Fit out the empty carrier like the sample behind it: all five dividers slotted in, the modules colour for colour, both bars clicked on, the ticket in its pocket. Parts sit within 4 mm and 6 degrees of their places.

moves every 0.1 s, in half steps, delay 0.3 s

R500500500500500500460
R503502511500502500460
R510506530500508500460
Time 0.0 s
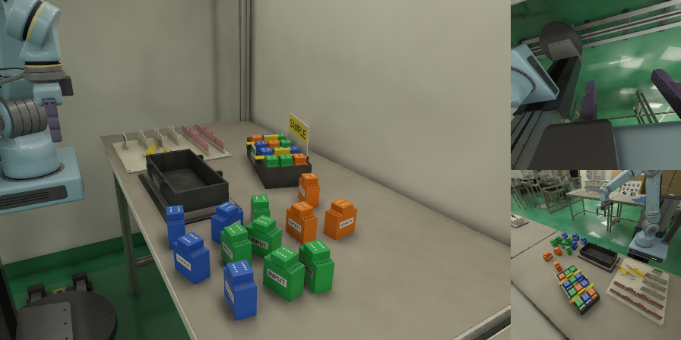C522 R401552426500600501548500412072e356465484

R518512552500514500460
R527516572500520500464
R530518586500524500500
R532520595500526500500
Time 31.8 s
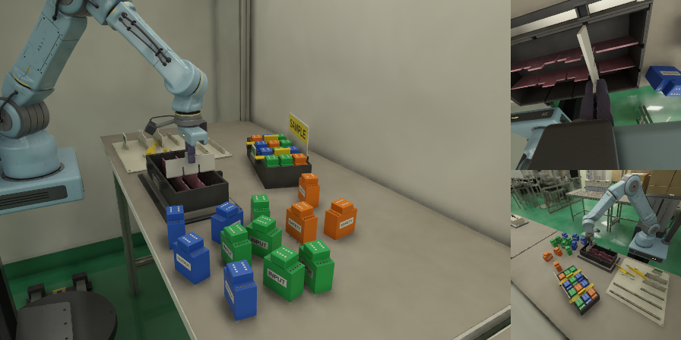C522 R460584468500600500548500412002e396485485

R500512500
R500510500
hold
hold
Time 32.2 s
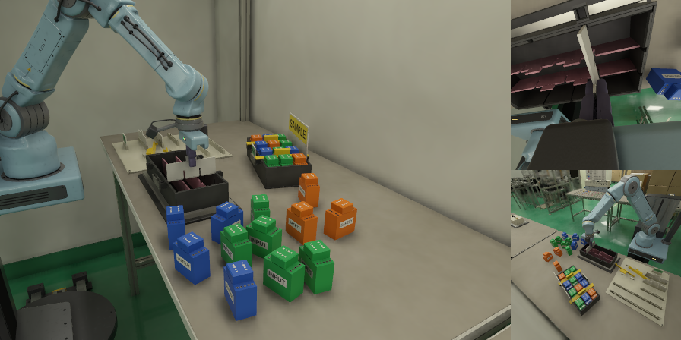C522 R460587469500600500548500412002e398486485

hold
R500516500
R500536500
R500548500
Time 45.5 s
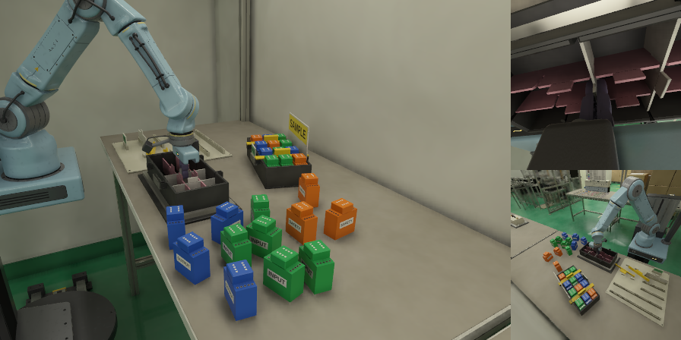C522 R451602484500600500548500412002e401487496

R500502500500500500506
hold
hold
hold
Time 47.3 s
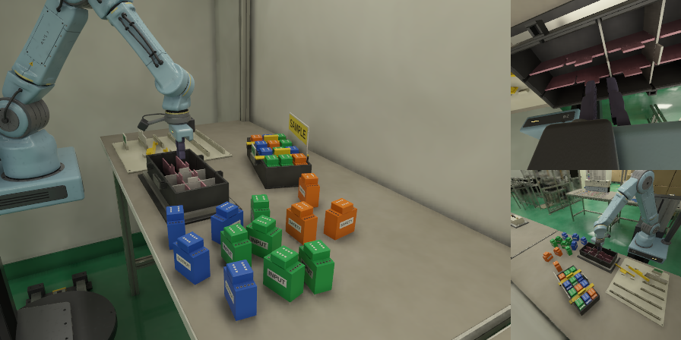C522 R447587492500600500537500407015e390478502

R456500578500534500500
R455500579499534501500
R455500582500536500500
R455502582500536500500
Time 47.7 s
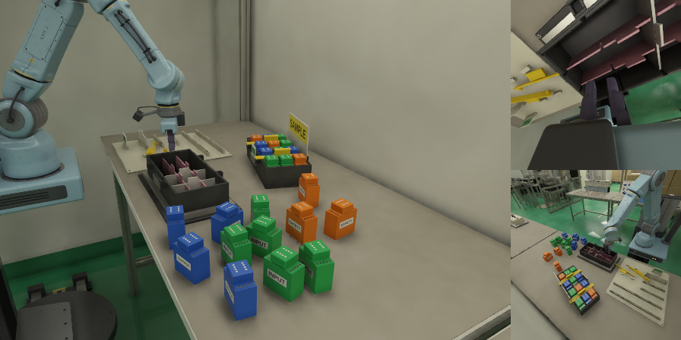C522 R437587509500600500511500401015e383474513

R455500579500536500500
R453500581501536501500
R453500581501536501500
R455500579500536500500
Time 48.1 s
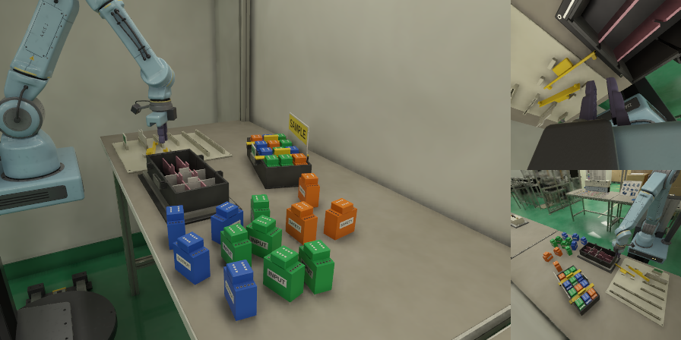C522 R426587527500600500483500401015e375472523

R453500581500536500500
R455500579500536500500
R456502578501536501500
R453502581501536501500
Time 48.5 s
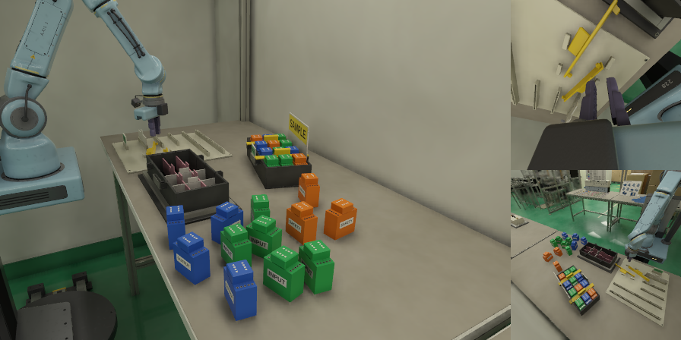C522 R416587545500600500457500410015e368471532

R455500582500536500500
R455500582500536500500
R455500582501536499500
R455500576501534499500
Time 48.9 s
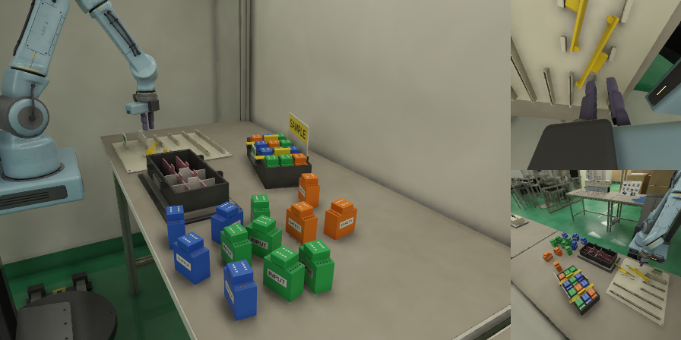C522 R406587562500600500434500425015e360472541

R460504568501530501500
R467510558501526501500
R479520538500516500500
R490526516500506500500
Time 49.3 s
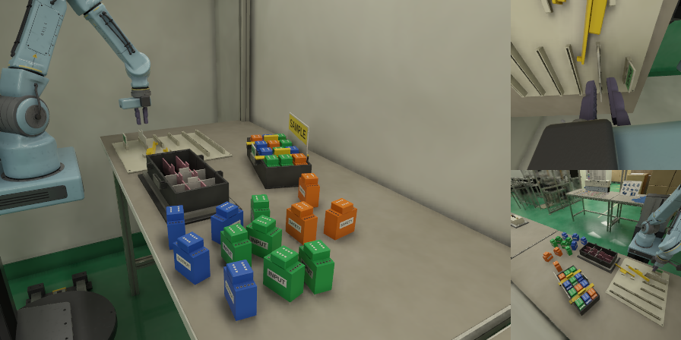C522 R396587579500600500417500445015e352474550

R497522506
R500510500
R500504500
hold
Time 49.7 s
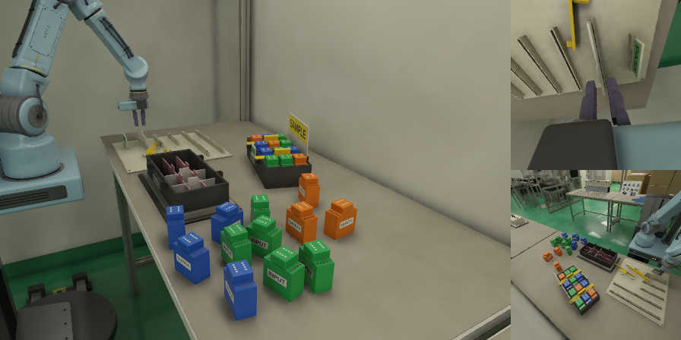C522 R393592585500600500412500452015e351477556

hold
hold
hold
R499512499500502500500
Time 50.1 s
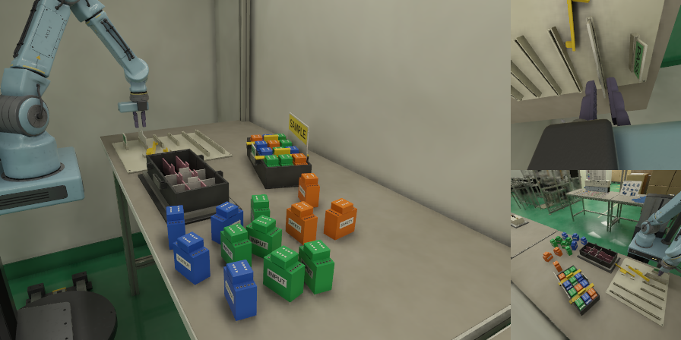C522 R393593585500600500413500451015e351477556

R499524499
R500534500
R500536500
R499530499
R496522499
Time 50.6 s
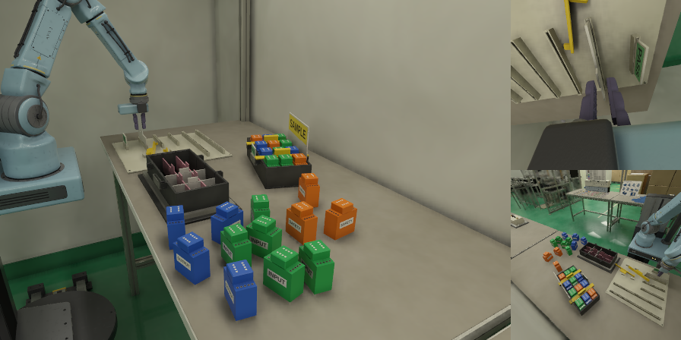C522 R393596584500600500412500452015e353479559

R496512499
R499506499
hold
hold
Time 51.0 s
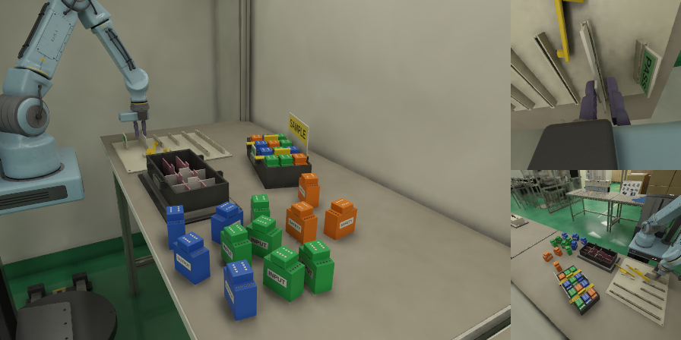C522 R392602584500600500412500452015e355482561

R500500500500500500485
hold
hold
hold
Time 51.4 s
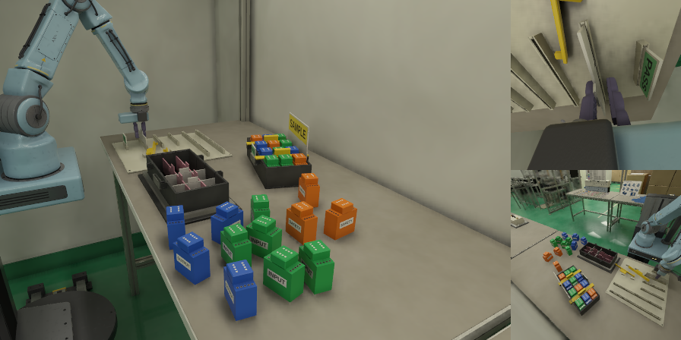C522 R392603584500600500412500452015e356482561

hold
hold
hold
hold
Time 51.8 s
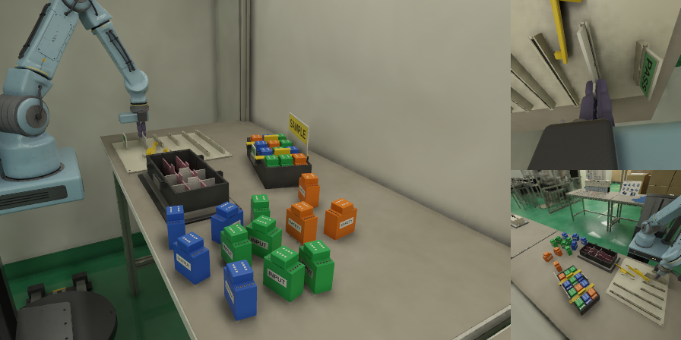C522 R392603584500600500412500452002e356482561

R500482500
R500462500
R500442500
R501430499500498500500
R506418489500494500500
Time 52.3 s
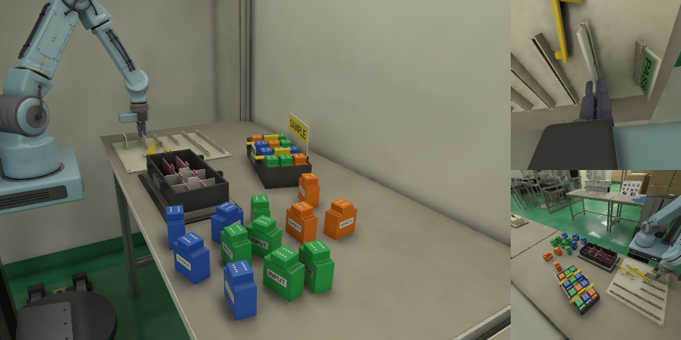C522 R392600584500600500412500452002e354480559

R514416475500488500500
R526442455500476500500
R535476439499468501500
R541494434499464501500
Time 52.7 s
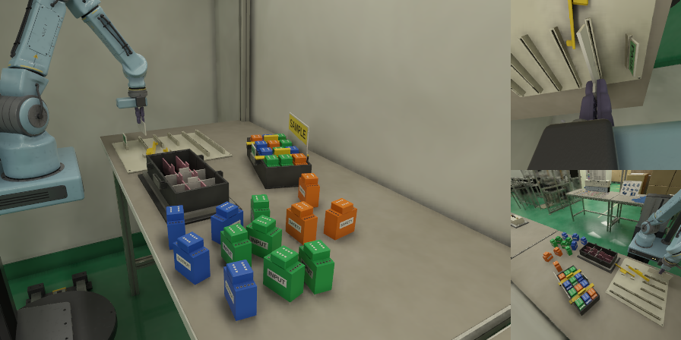C522 R393584582500600500414500449002e348472547

R541498434500464500500
R540500432500464500500
R540502432499466499500
R540500432499464499500
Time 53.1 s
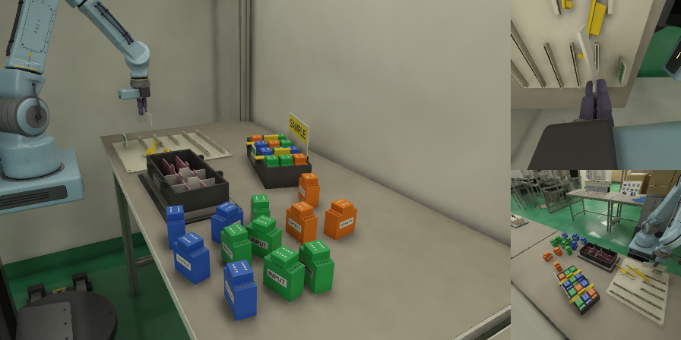C522 R401578569499600500429500429002e353469538

R540500432500464500500
R540500432500464500500
R540500432500464500500
R540500432499464499500
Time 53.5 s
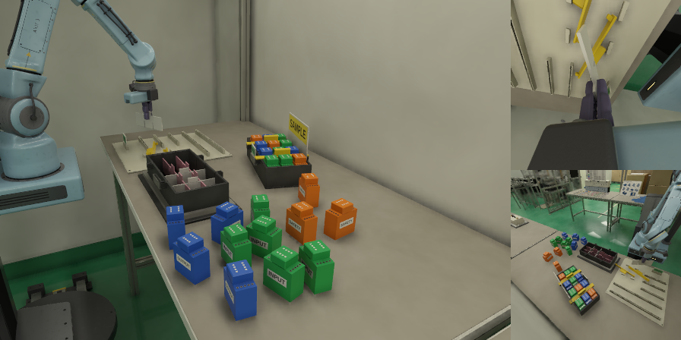C522 R410578554500600500451500413002e359468532

R540500432499464499500
R541500434500464500500
R541500434500464500500
R540500432500464500500
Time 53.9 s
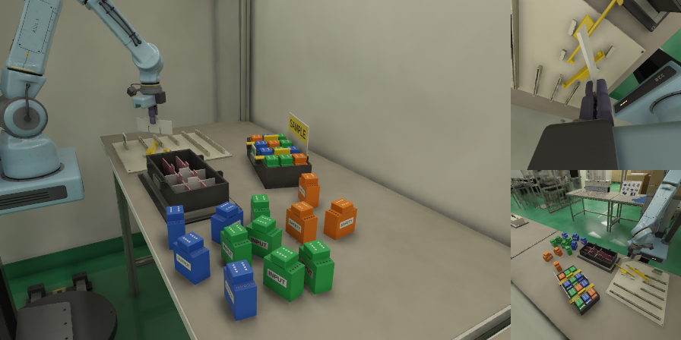C522 R419578539500600500477500403002e364468526

R540500432499464499500
R540500432499464499500
R538500434500464500500
R538498434500464500500
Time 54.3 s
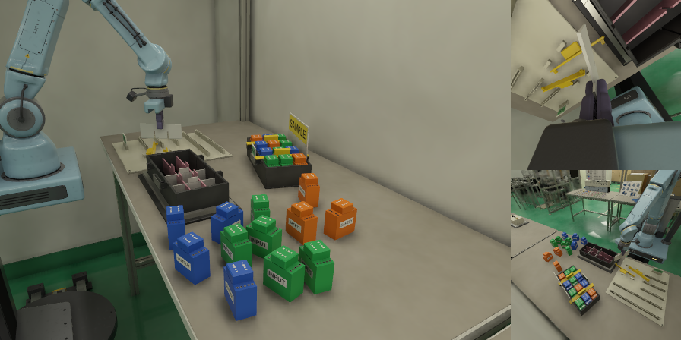C522 R428578525500600501505501400002e371469520

R540500435500466500500
R534504441500468500500
R528508449500474500500
R517518469500484500500
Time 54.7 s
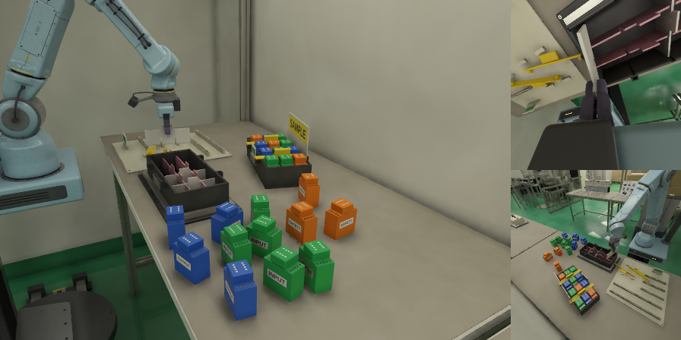C522 R437578510499600500532501405002e378472513

R510526484499492499500
R504522496
R501510499
R500504500
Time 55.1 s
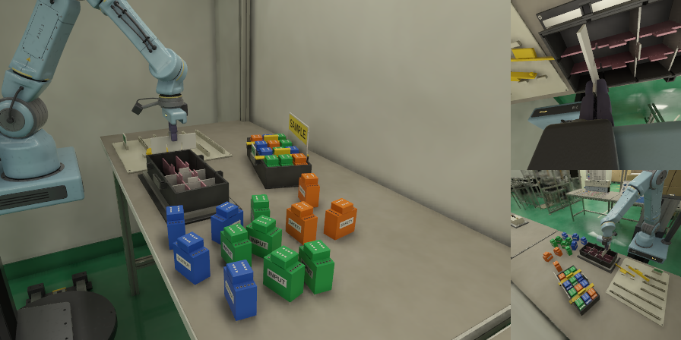C522 R442581501499600500548501412002e384474509

hold
hold
hold
hold
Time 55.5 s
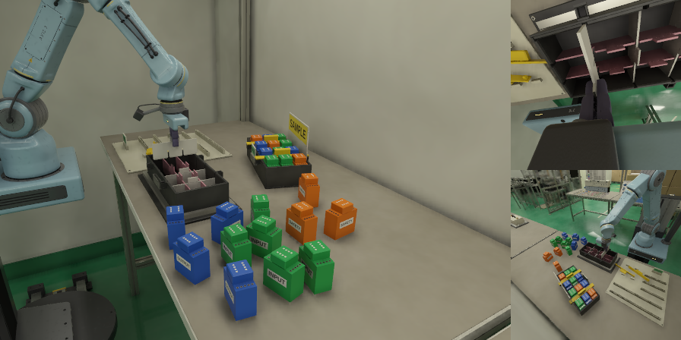C522 R443584500500600500548500412002e385475509

R500504500
R500510500
R500514500
R501512501
R501512501
